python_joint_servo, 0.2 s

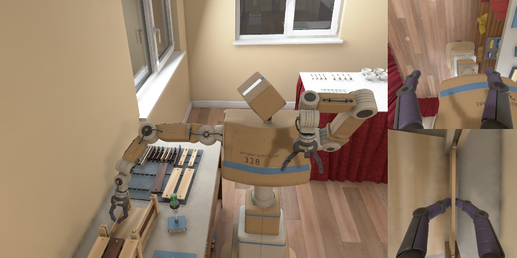R joints 38 95 -78 75 -33 7 173, 246 -737 47, 27 -18 -94, -11 -98 16, 0, tips 0 -8 144, 0 8 145. L joints 152 17 -94 108 -84 60 -87, 251 132 438, 0 0 -100, 0 -100 0, 126, tips 0 75 146, 0 -74 147. Torso joints 533. Base. Camera 1357 -80 1271, -85 -17 -50, -16 98 -6
right.servo_j([0.658, 1.666, -1.355, 1.305, -0.572, 0.125, 3.021])
right.gripper.move(0.000)
right.move_thumb(0.000, -0.008, 0.144)
right.move_index(0.000, 0.008, 0.145)
left.servo_j([2.647, 0.292, -1.638, 1.887, -1.462, 1.040, -1.520])
left.gripper.move(0.126)
left.move_thumb(0.000, 0.075, 0.146)
left.move_index(0.000, -0.074, 0.147)
torso.move(0.533)
base.move(0.000, 0.000, 0.000)

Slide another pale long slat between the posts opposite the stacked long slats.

right.servo_j([0.653, 1.663, -1.363, 1.305, -0.561, 0.126, 3.024])
right.move_thumb(0.000, 0.017, 0.129)
right.move_index(0.000, -0.027, 0.122)
left.servo_j([2.647, 0.291, -1.638, 1.886, -1.463, 1.041, -1.520])
